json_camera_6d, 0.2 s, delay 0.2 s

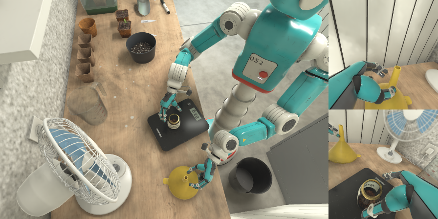R 30 21 722, 30 77 57, -84 50 -22, 63, tips 10 -7 82, 16 69 82, 4 70 83, -7 26 40, -14 26 37. L 85 221 604, -84 38 38, -18 -87 46, 26, tips 10 -14 82, 16 -50 82, 4 -50 82, -7 -27 43, -14 -26 39. Camera 738, -3 -46 -89
{"right": {"position": [0.030, 0.021, 0.722], "rotation": [0.452, 0.407, -0.794, -0.839, 0.496, -0.224], "gripper": 0.063, "thumb": [0.010, -0.007, 0.082], "index": [0.016, 0.069, 0.082], "middle": [0.004, 0.070, 0.083], "ring": [-0.007, 0.026, 0.040], "little": [-0.014, 0.026, 0.037]}, "left": {"position": [0.085, 0.221, 0.604], "rotation": [-0.510, -0.321, -0.798, -0.181, -0.867, 0.464], "gripper": 0.026, "thumb": [0.010, -0.014, 0.082], "index": [0.016, -0.050, 0.082], "middle": [0.004, -0.050, 0.082], "ring": [-0.007, -0.027, 0.043], "little": [-0.014, -0.026, 0.039]}}

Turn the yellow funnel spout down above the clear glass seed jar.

{"right": {"position": [0.019, -0.010, 0.694], "rotation": [0.444, 0.403, -0.800, -0.844, 0.489, -0.222], "gripper": 0.063, "thumb": [0.010, -0.008, 0.082], "index": [0.016, 0.070, 0.082], "middle": [0.004, 0.070, 0.083], "ring": [-0.007, 0.027, 0.043], "little": [-0.014, 0.026, 0.039]}, "left": {"position": [0.072, 0.228, 0.613], "rotation": [-0.511, -0.318, -0.799, -0.189, -0.865, 0.465], "gripper": 0.032, "thumb": [0.010, -0.010, 0.082], "index": [0.016, -0.052, 0.082], "middle": [0.004, -0.052, 0.082], "ring": [-0.007, -0.027, 0.044], "little": [-0.014, -0.026, 0.039]}}
